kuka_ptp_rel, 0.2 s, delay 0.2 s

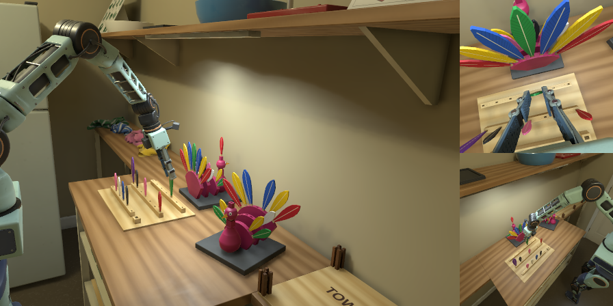R joints -30 47 8 85 -28 35 54, 585 338 979, 33 2 -94, 4 -100 -1, 30. Torso joints 449. Base. Camera 138 -910 1436, 47 84 -27, 87 -48 3

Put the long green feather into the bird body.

PTP_REL {A1 0.27, A2 -1.00, A3 0.41, A4 -0.19, A5 0.44, A6 1.17, A7 -0.63}
GRIP(0.0)
